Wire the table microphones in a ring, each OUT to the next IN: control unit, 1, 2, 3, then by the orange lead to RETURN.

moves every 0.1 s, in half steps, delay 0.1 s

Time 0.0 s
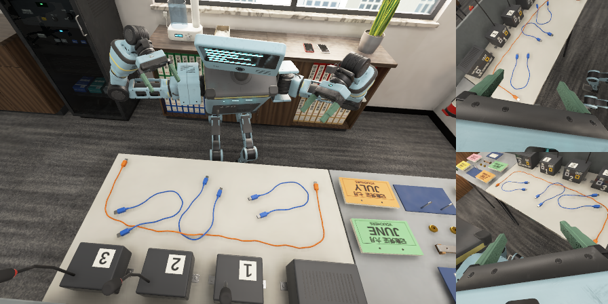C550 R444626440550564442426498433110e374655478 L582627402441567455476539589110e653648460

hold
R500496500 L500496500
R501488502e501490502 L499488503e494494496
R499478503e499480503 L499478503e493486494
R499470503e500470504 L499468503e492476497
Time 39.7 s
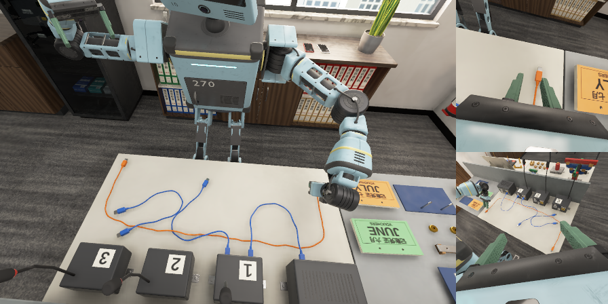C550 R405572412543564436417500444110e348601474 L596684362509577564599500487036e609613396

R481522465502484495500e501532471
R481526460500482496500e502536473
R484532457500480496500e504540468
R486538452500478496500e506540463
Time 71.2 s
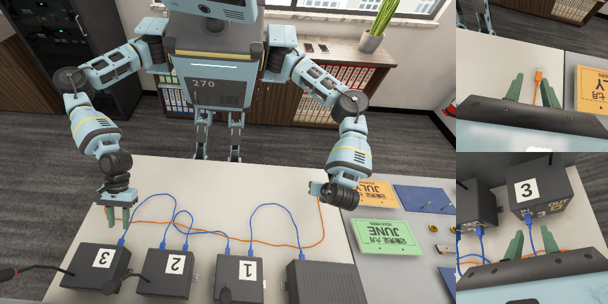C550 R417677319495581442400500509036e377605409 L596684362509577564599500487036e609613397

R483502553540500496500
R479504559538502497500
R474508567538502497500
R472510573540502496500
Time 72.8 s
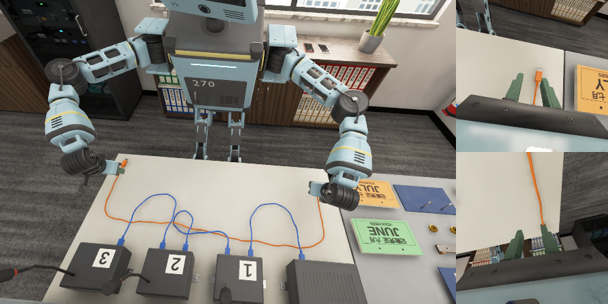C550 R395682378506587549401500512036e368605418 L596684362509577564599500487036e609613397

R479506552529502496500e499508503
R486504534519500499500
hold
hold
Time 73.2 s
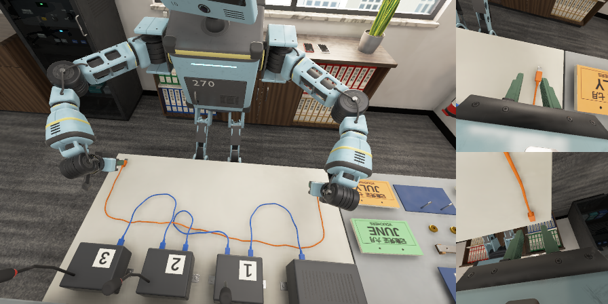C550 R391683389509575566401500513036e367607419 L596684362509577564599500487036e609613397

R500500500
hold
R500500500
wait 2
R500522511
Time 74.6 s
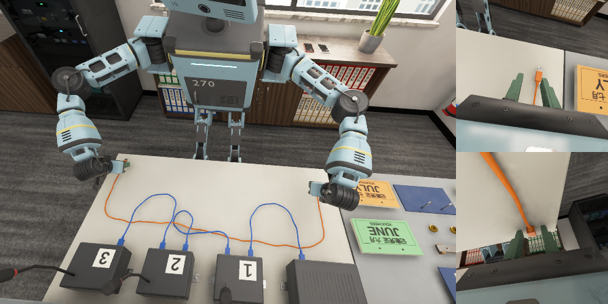C550 R391696395508574566401500513036e367613420 L596684362509577564599500487036e609613397

R500500500500500500464
hold
hold
R500500500
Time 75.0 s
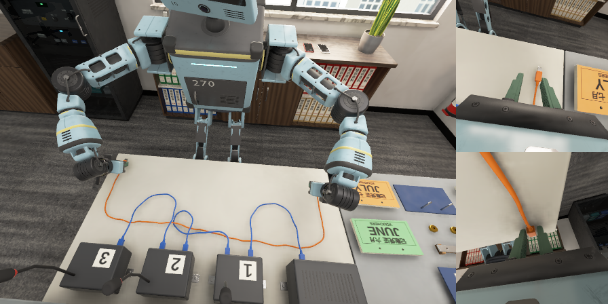C550 R391696396508574566401500513016e367613420 L596684362509577564599500487036e609613397

hold
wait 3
R500486496500496500500
R502474490500488500500
R503470481500476500500
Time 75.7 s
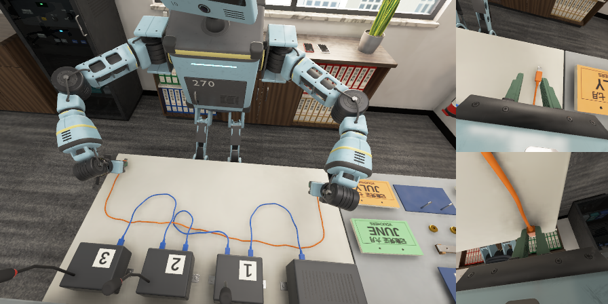C550 R391695395507574567401500511015e367613420 L596684362509577564599500487036e609613397

R503474477500466500500
R504476472500462500500
R503476471500462500500
R503476471500462500500
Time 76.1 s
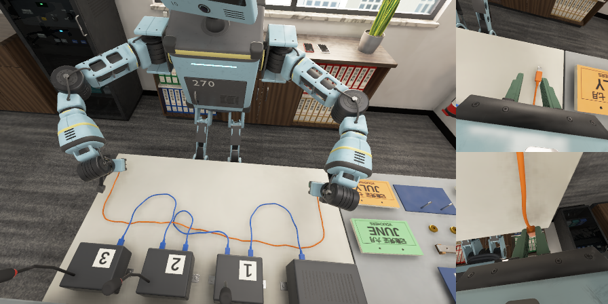C550 R392689391493574566401500489015e370610416 L596684362509577564599500487036e609613397

R503476471500462500500
R506476469501462502500e526480474
R506478467501462502500e528480473
R504480464500460500500
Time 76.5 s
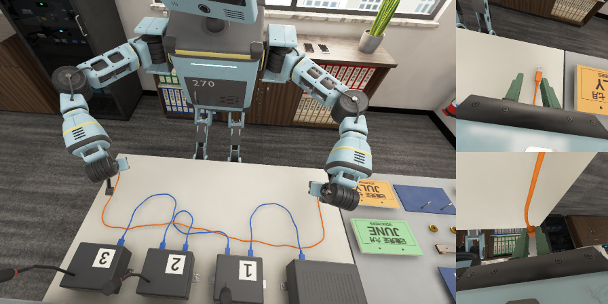C550 R393684384474574562408500461015e375607410 L596684362509577564599500487036e609613397

R505480461500462500500
R505484461500462500500
R504488464500462500500
R505492470500462500500
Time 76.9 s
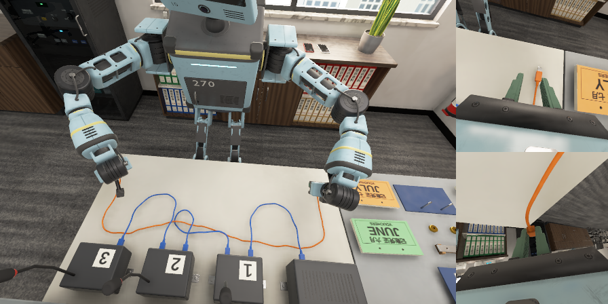C550 R394680376457574552423500437015e381604405 L596684362509577564599500487036e609613397

R504494472500462500500
R504494472498462501500
R504496472500460500500
R505496472500460500500
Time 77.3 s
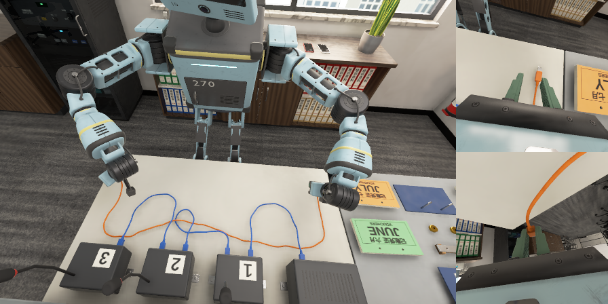C550 R395678369444574538444500417015e384602403 L596684362509577564599500487036e609613397

R504498468500462500500
R505498465500462500500
R504500464500462500500
R506500463498462501500e510488493
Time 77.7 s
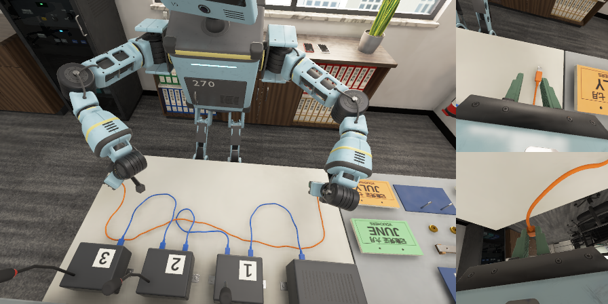C550 R395678363436574520470500405015e386600402 L596684362509577564599500487036e609613397

R504500464498462501500e506484498
R504498464500462500500
R504500464500462500500
R506500463500462500500
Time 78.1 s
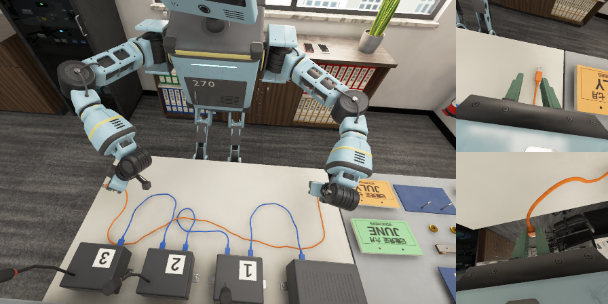C550 R396678354433574501499500400015e387597401 L596684362509577564599500487036e609613397

R506500463500462500500
R504500464500462500500e486508508
R504500464500460500500e478512514
R502500464500460500500
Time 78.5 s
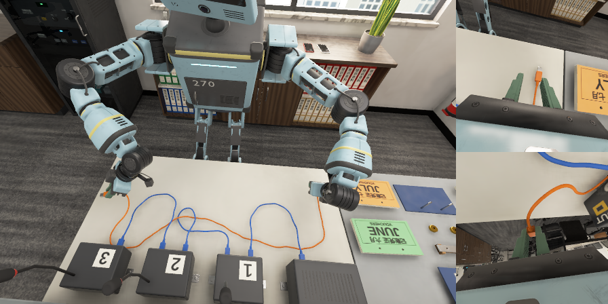C550 R398678346435574482527500404015e386597402 L596684362509577564599500487036e609613397

R504498464500462500500
R504500464500462500500
R506500463499462498500
R504500464499462498500
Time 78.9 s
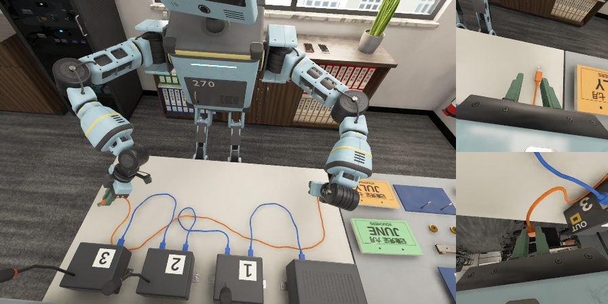C550 R399678339443574464554501416015e383597404 L596684362509577564599500487036e609613397

R504500468500462500500e480504515
R504502472498462501500e474514520
R503504477498462501500e473510522
R501504478500460500500
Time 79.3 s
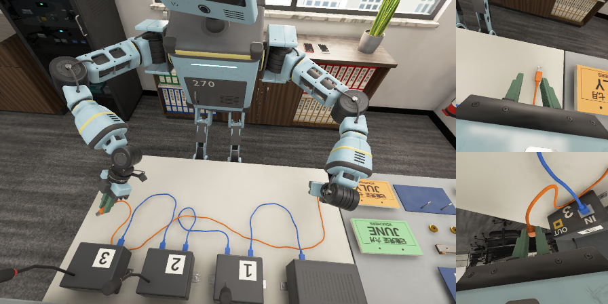C550 R400678331456574450575500434015e378598407 L596684362509577564599500487036e609613397

R502506475500460500500
R500514465500462500500
R502520458500462500500e493520505
R501524461500462500500e492528506
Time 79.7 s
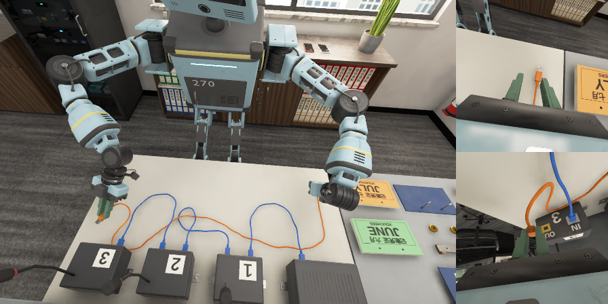C550 R400680325472574439591500459015e375599411 L596684362509577564599500487036e609613397

R499526468500462500500e493522505
R498524475500466500500e497514503
R499516481499474498500e497514503
R501512491499486498500
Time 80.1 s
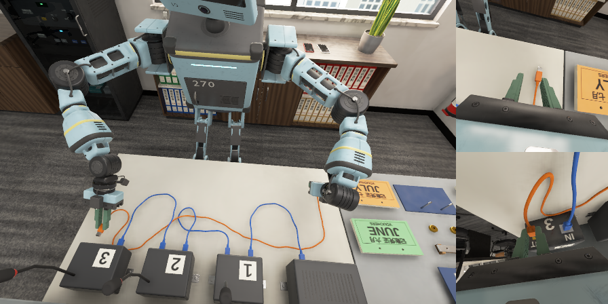C550 R400685318490574434599500485015e374603411 L596683362509577564599500487036e609613397

hold
R499498498
hold
hold
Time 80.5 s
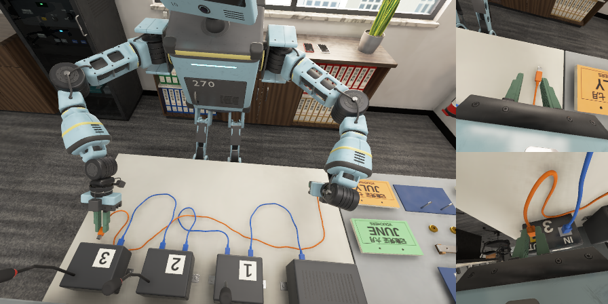C550 R400687317495574433600500492015e373605412 L596684362509577564599500487036e609613397

hold
hold
R501500487
R500502474500498500500
R499502472
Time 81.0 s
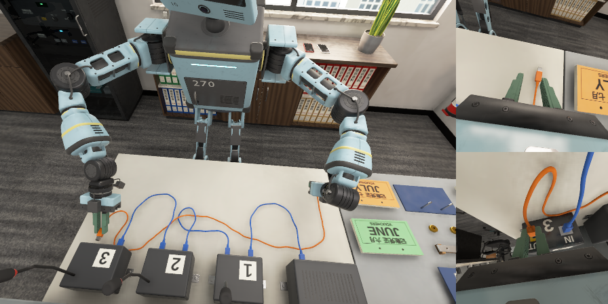C550 R400686315495574433600499492015e374605411 L596684362509577564599500487036e609613397

R496500476
R496500476
R497500473e518510486
R497500467e518518486
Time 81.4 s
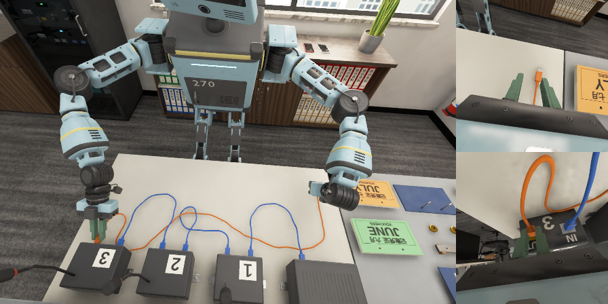C550 R399687310495574433600500493015e378605408 L596684362509577564599500487036e609613397

R495500463e520516485
R498500468e517510489
Re512508493
R496500480
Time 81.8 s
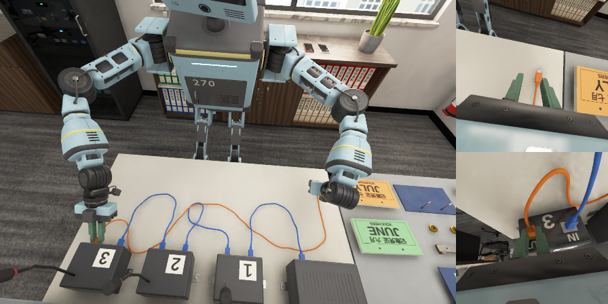C550 R399687308495576435600500492015e380607406 L596683363509577563599500487036e609613397

R497500488
R498500494
R500500500
hold
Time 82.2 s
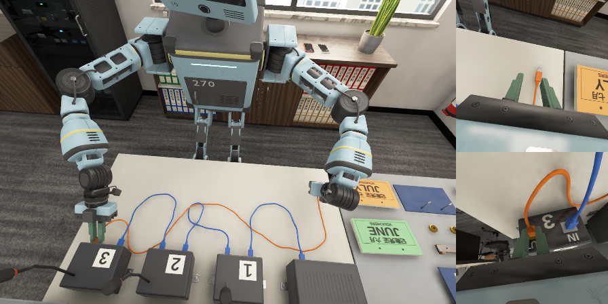C550 R399687308495575434600500492015e379607407 L596684362509577564599500487036e609613397

R500498500498500501500
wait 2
R500498500
hold
L500500500
hold
R500498500500500500521 L503502501
L520518502
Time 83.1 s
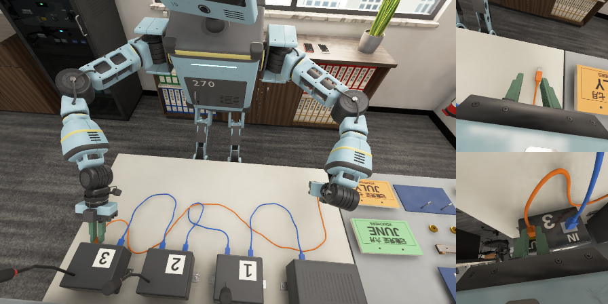C550 R399687308495574433600500492015e379607407 L596684362509577564599500487036e609613397

L535534507
L530540514
R499498503500500500503 L515540520
R500480515 L505536522
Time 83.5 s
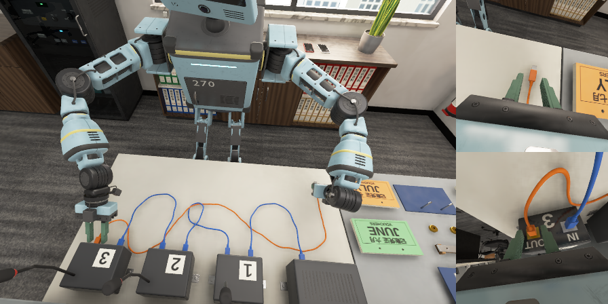C550 R399687308495574433600500492036e379607407 L601690363508576564599500487036e610616398

R502458530500500500510 L503530518
R503440549 L502516510
R506434565500500500514 L500506504500500500464
R507438578
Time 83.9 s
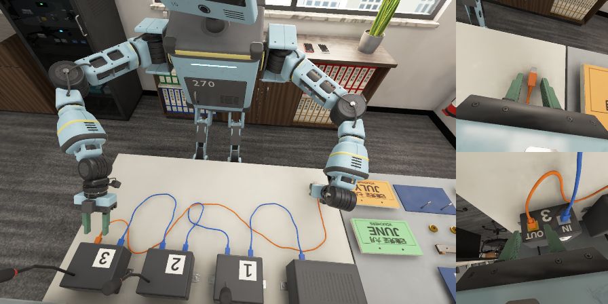C550 R400679314495574433600500492049e372602413 L602696367509576564599500487036e611618399

R507446584500500500508
R507456578e461476556
R507468562
R502484536
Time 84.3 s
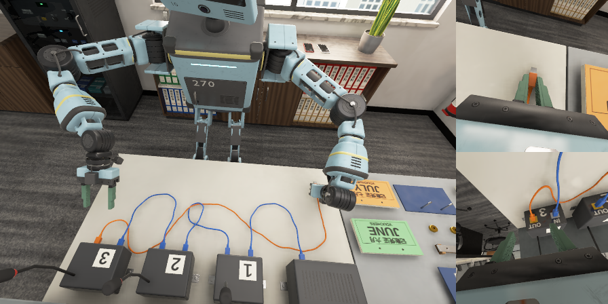C550 R401666331495574433600500492070e362596425 L602696367509577564599500487015e611618399

R500494511
hold
hold
L500486496500496500500e499488498
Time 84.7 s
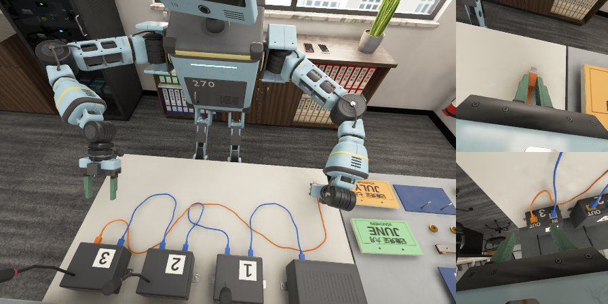C550 R401664336495574433600500492070e360595429 L602696367509577564599500487015e611618399

L498472490500488500500
L498470486500476500500
L497476484500466500500
L498478479500462500500
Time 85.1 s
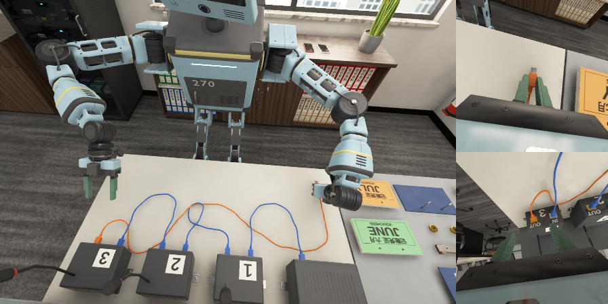C550 R401664336495574433600500492070e360595429 L602691365503577564600500496015e611616399

L497476477500462500500
L495476478500462500500
L494476476500462500500
L495478474500462500500
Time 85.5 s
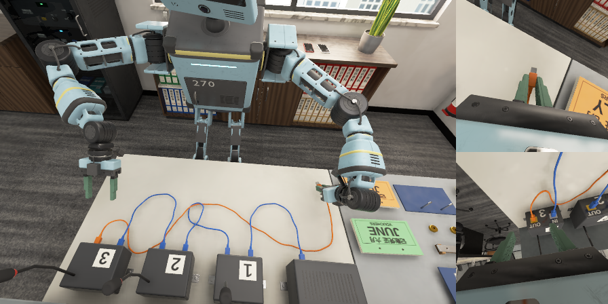C550 R401664336495574433600500492070e360595429 L601686361484577562597500525015e610616398

L496480471500462500500
L496480471500462500500
L494482470500462500500
L495484467500462500500
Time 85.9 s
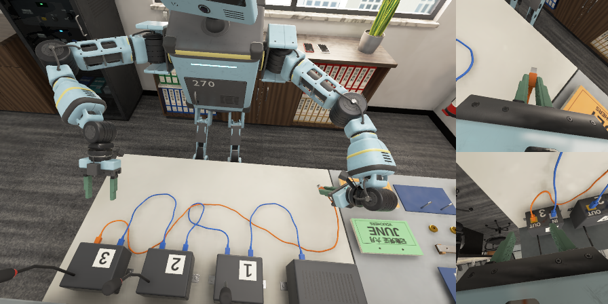C550 R401664336495574433600500492070e360595429 L600682355467576555586500551015e609616397

L495486467500462500500
L496490471499462498500
L496492476499462498500
L497494477500460500500
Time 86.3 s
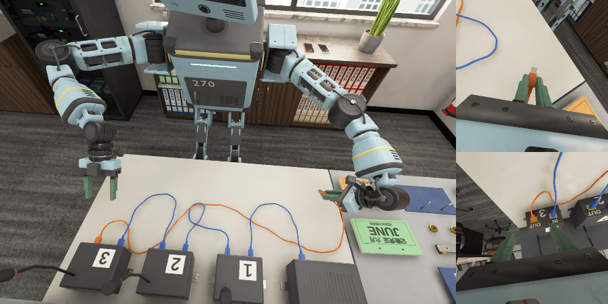C550 R401664336495574433600500492070e360595429 L599678348453577544568500573015e608616397

L497494477498460501500
L496496476498462501500
L495496474500462500500
L495498472500462500500e520492516
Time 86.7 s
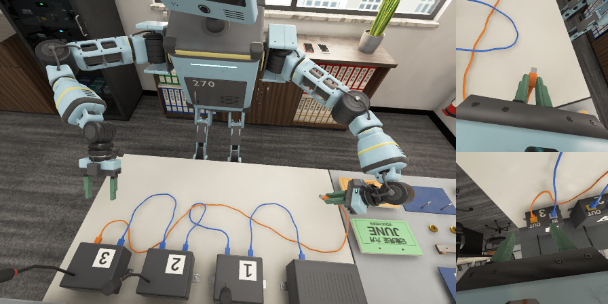C550 R401664336495574433600500492070e360595429 L598677343442577528544500590015e613616400

L496500471500462500500e519490518
L496500471500460500500
L495498467500462500500
L495500467500462500500
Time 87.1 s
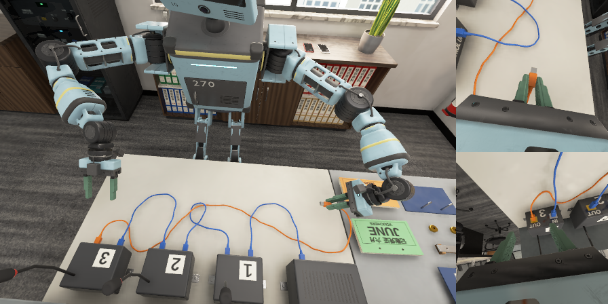C550 R401664336495574433600500492070e360595429 L597677336436577508512500599015e617614405

L494500466498462501500
L497500467499460498500
L495500467499460498500
L496500469500462500500
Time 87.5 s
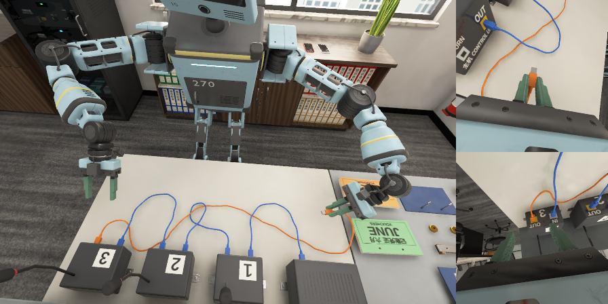C550 R401664336495574433600500492070e360595429 L596677329436577492487500599015e620614407

L496500469500462500500
L497500467500462500500
L495500467498462501500
L495502467497462499500
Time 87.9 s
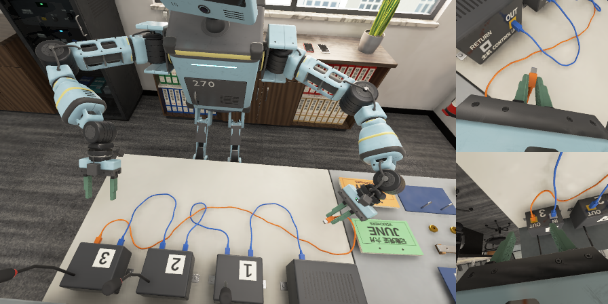C550 R401664336495574433600500492070e360595429 L595677322441577474459499591015e623613411

L496500469499462498500
L496500471500462500500
L496502476500460500500e504482500
L498504479500460500500
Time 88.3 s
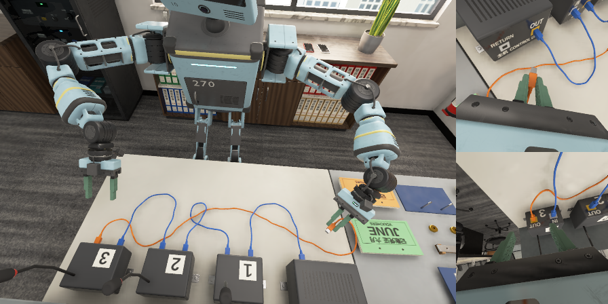C550 R401664336495574433600500492070e360595429 L594677316451577458435500576015e624612412

L499502481500462500500
L497508477500462500500
L496512469500460500500
L496516465502460499500
